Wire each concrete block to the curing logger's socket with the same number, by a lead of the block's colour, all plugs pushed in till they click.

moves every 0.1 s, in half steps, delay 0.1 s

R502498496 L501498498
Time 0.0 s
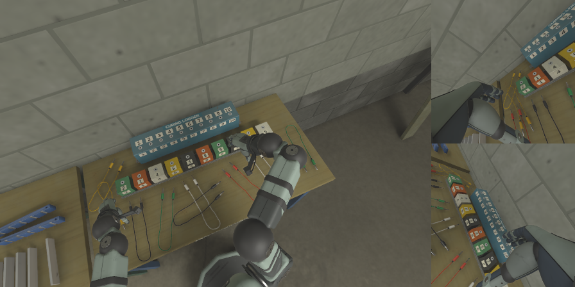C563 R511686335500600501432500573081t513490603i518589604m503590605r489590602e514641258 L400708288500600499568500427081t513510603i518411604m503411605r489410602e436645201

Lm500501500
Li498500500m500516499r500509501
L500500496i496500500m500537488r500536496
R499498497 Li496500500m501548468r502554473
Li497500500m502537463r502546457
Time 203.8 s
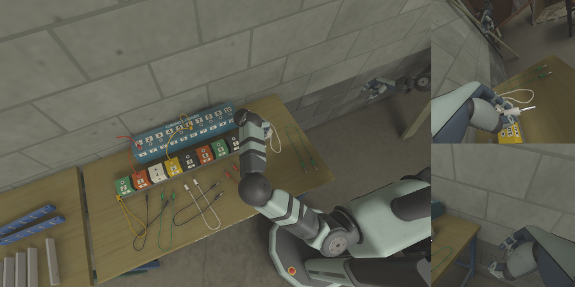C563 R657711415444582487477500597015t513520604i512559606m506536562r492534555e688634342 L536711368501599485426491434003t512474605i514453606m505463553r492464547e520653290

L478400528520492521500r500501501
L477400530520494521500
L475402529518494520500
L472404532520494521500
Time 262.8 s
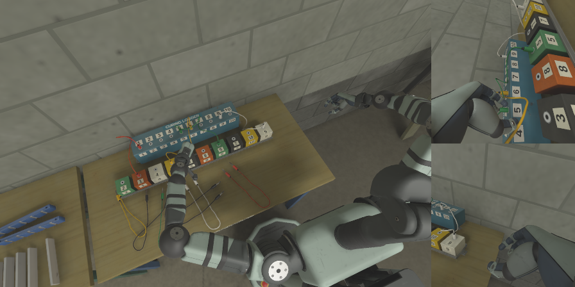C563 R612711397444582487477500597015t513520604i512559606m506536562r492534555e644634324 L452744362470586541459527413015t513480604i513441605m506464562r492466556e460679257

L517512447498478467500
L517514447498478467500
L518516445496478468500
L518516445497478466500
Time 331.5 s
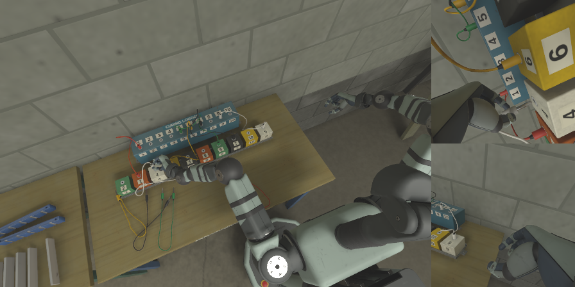C563 R612711397444582487477500597015t513520604i512559606m506536562r492534555e644633324 L412749349408540501506516402002t513471604i513451605m506462553r492464547e501677312

hold
hold
hold
L501500498
L501504498
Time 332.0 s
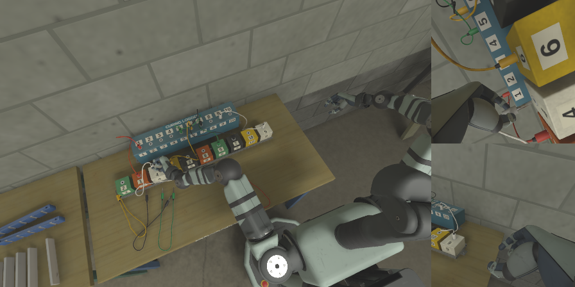C563 R612711397444582487477500597015t513520604i512559606m506536562r492534555e644633324 L411749349408540502505517402002t513471604i513451605m506462553r492464547e500677312

L501506498
L501508498
L501508498
L502508496
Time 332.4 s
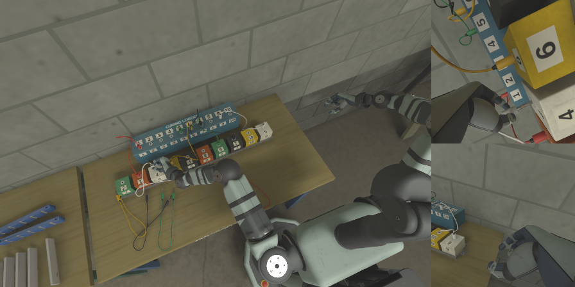C563 R612711397444582487477500597015t513520604i512559606m506536562r492534555e644633324 L411751349408540502505517402002t513471604i513451605m506462553r492464547e500679312

hold
hold
hold
hold
L501500498t502483494i504519492
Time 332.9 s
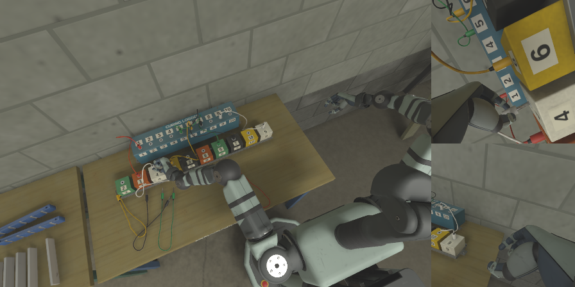C563 R612711397444582487477500597015t513520604i512559606m506536562r492534555e644633324 L412751349408540502505517402002t513471604i513451605m506462553r492464547e500679312

L500504500t502482493i504520491
L500510500
L501512498
L502514496
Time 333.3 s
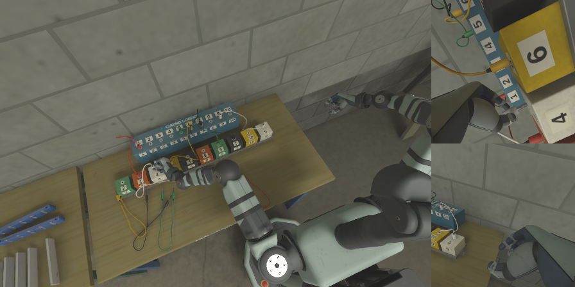C563 R612711397444582487477500597015t513520604i512559606m506536562r492534555e644633324 L412753349408540502505517402002t513471604i513451605m506462553r492464547e499681312

L502518496
L500520496498500499500
L497516497
L498512495
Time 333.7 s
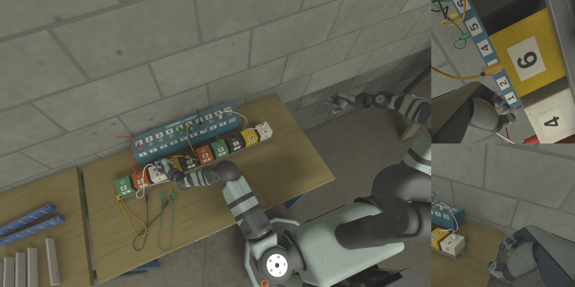C563 R613711397444582487477500597015t513520604i512559606m506536562r492534555e644633324 L412755349408539502505517402002t512471604i513451605m506462553r492464547e499683312

hold
hold
L500504496t502491497i502510496
L500500496t501500500i500501500
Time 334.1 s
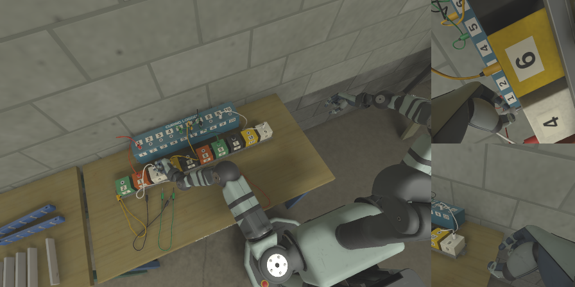C563 R613711397444582487477500597015t513520604i512559606m506536562r492534555e644633324 L412755349408539502505517402002t511471604i513451605m506462553r492464547e499683312

L498498495t500501500i500499500
L498496495499500497500
L497490497496500490500t500501500i500500499
L494480498489500478500i500500499
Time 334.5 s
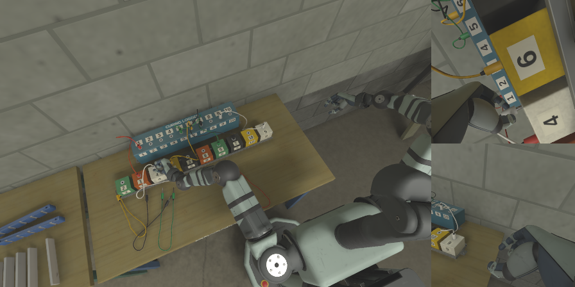C563 R612711397444582487477500597015t513520604i512559606m506536562r492534555e644633324 L411754349410544501506514401005t511473604i513449605m506462553r492464547e499681312

L494474500486500475500t500503500i500498500
L495474502487500473500
L495476502487500473500
L496478500486502475500t501498500i500501500m500501510r500502509
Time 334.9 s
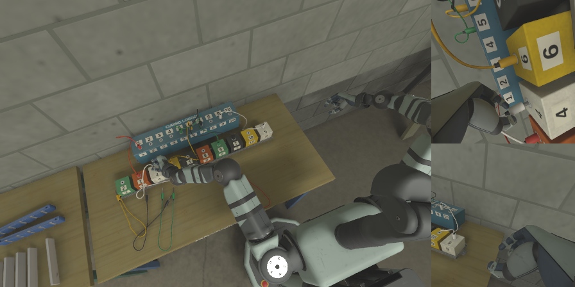C563 R612711397444582487477500597015t513520604i512559606m506536562r492534555e644633324 L410750349420560495508502400008t511475604i513447605m506462553r492464547e499673310

L497488501492502484500t501495500i500504500
L498496499
Lt501496500i500505500
Lt501496500i501505500
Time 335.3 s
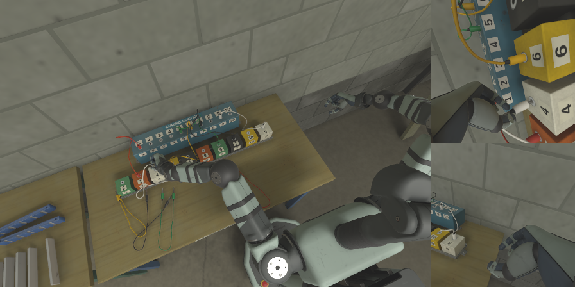C563 R612711397444582487477500597015t513520604i512559606m506536562r492534555e644633324 L410749349424564494507499400002t512471604i513451605m506463562r492466555e498671309

Lt500496500i500505500
Lt500501500i500505500
L501502498t500499500
Lt501492498i501508497m500500499r500500499
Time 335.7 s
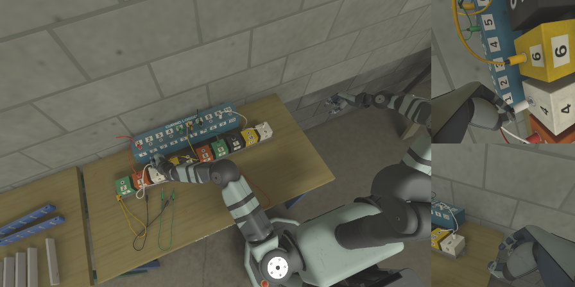C563 R612711397444582487477500597015t513520604i512559606m506536562r492534555e644633324 L410749349423564494507500400000t512471605i514455606m506463563r492466556e498671309

L502510496t502488497i502511496m500500497r500500497
L502520494t502487497
L502528494t502488496i502511495m500500497
L503536493t503487495i503514494m500500497r500500498
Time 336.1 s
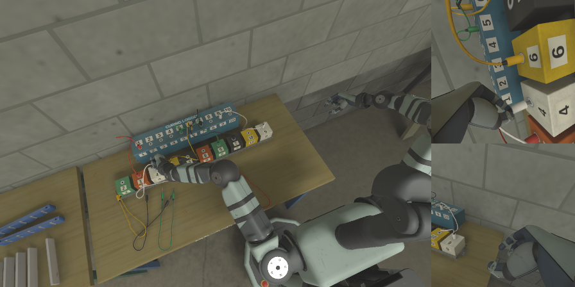C563 R613711397444582487477500597015t513520604i512559606m506536562r492534555e644633324 L410750349423563495507500400000t511467604i514455606m506463560r492466553e497673309

L503544493t503485494i503516493r500500498
L505550493t504483493i503519492m500500497r500500498
L507546492t503481492i500520490r500500498
L508546490t505479491i503521489m500500497r500500498
